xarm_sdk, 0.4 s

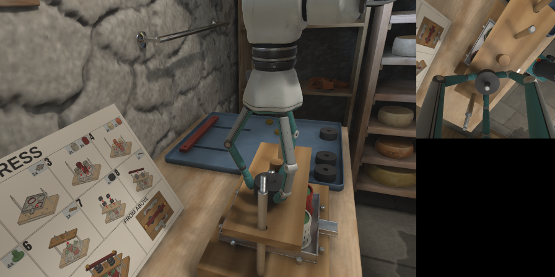R 571 221 167, 0 0 -100, -100 -2 0, 48, tips 0 -28 198, 28 17 199, -26 17 199. Base. Camera 531 621 453, 31 -85 -43, -95 -31 -6
arm.set_servo_cartesian([571.0, 221.4, 166.6, 179.9, 0.0, -88.8])
arm.set_gripper_position(232)
arm.move_thumb(0.0, -27.7, 198.0)
arm.move_index(27.9, 16.7, 199.3)
arm.move_middle(-25.9, 16.7, 198.6)
base.move(0.0, 0.0, 0.0)

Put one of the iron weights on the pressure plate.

arm.set_servo_cartesian([571.0, 221.7, 153.5, 180.1, 0.1, -88.9])
arm.set_gripper_position(161)
arm.move_thumb(1.0, 1.3, 190.0)
arm.move_index(-17.1, -8.3, 178.3)
arm.move_middle(18.1, -4.3, 179.6)
base.move(0.0, -0.1, 0.0)
